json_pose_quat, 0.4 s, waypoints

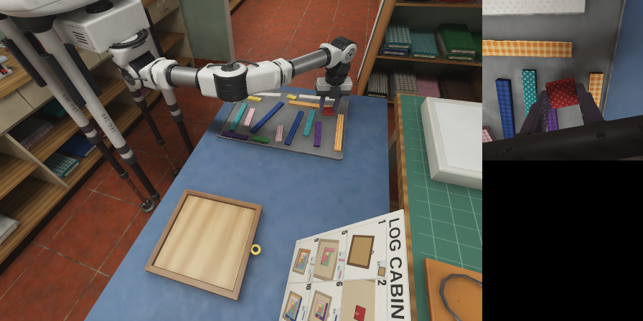R 804 331 48, 0 0 -100, 89 45 0, 38. Base. Camera 958 -429 638, -40 50 -77, 84 54 -9
{"arm": {"position": [0.804, 0.331, 0.048], "rotation": [0.001, 0.523, 0.852, 0.001], "gripper": 0.038}, "base": [0.000, 0.000, 0.000]}

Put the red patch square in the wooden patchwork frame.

{"arm": {"position": [0.790, 0.257, 0.101], "rotation": [0.003, 0.536, 0.844, 0.002], "gripper": 0.028}}
